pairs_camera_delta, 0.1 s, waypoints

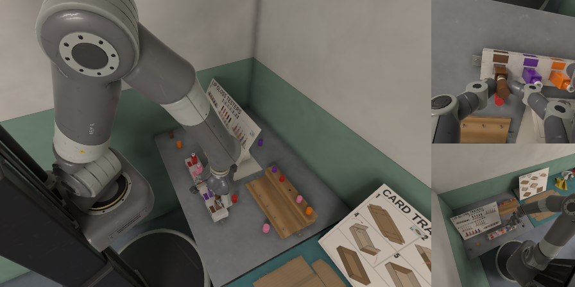R 6 190 816, -3 64 77, -52 -67 53, 13, tips 0 -20 175, 30 95 176, 0 17 177, -30 94 176. Base. Camera 831, -3 -70 -72

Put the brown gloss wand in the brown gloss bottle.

position x=+0 y=+10 z=+10 rotation rx=-0.1 ry=+0.1 rz=-0.1 grip=-13 thumb thumb_x=+0 thumb_y=+8 thumb_z=-3 index index_x=+0 index_y=+1 index_z=-1 middle middle_x=+0 middle_y=-13 middle_z=-5 ring ring_x=+0 ring_y=+0 ring_z=+0 | base forward=+0 left=+0 turn_left=+0.0
